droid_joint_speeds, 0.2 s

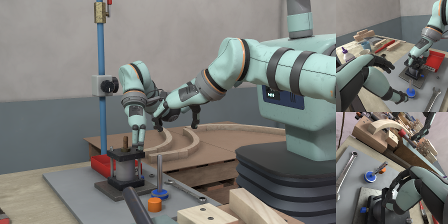R joints 61 27 -34 97 97 -98 15, 499 -4 112, 0 0 -100, 25 97 -1, 3, tips 15 27 90, 16 49 91, 6 37 59. L joints 54 76 -36 130 91 -61 85, 448 130 200, -11 -56 -82, -98 20 0, 60, tips 12 -3 105, 20 -75 105, 6 -76 105. Torso joints 222. Base. Camera 705 865 346, -30 -94 -15, -95 31 0

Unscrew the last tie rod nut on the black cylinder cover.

[0.24, -0.18, 0.06, -0.71, 1.05, -0.52, -1.46, 1.00, -0.003, -0.001, 0.006, -0.005, 0.001, 0.004, 0.000, 0.000, -0.005, -0.01, 0.00, 0.00, 0.00, 0.00, 0.00, 0.00, 0.25, 0.000, 0.000, 0.000, 0.000, 0.000, 0.000, 0.000, 0.000, 0.000, 0.001, 0.000, 0.000, 0.00]
